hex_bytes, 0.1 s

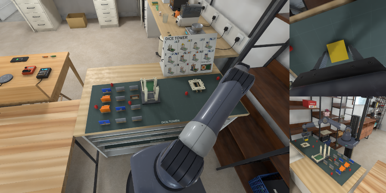R 561 720 569, -1 100 -1, 15 0 -99, 68. Base. Camera 747, 0 80 60, 100 0 0

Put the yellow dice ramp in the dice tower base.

8058058087FD7FC81DBE0800800800
